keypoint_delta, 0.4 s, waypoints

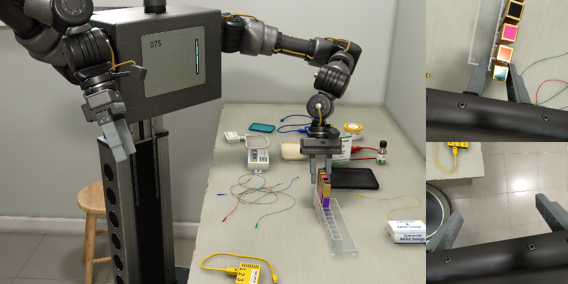R -177 378 852, 33 90 -28, 3 -30 -95, 110. L 301 635 1216, -1 93 -36, -100 0 2, 28. Camera 1500, 0 39 92, 100 1 0

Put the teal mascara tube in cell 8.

R500500500500500500499500499 L500510500500499500500499500
